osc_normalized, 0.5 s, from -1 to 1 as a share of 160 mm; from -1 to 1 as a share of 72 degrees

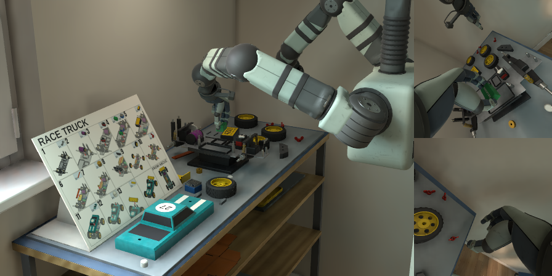R 437 -346 149, -2 -1 -100, -20 -98 1, 31, tips 13 9 104, 12 69 105, 5 36 62, -9 34 55. L 550 5 162, 1 0 -100, -11 99 0, 31, tips 14 -17 104, 20 -60 105, 6 -59 105, -9 -36 47. Base. Camera -308 1563 772, 47 -81 -35, -87 -50 -1

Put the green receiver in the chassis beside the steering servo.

[0.000, -0.008, -0.003, 0.002, 0.000, 0.000, 0.24, 0.000, 0.000, 0.000, 0.000, 0.000, 0.000, 0.000, 0.000, 0.000, 0.000, 0.000, 0.000, 0.005, -0.420, -0.292, -0.004, -0.005, -0.116, 0.60, -0.007, 0.001, 0.000, 0.000, 0.000, 0.000, 0.000, 0.000, 0.000, 0.000, 0.000, 0.000, 0.000, 0.000, 0.000]
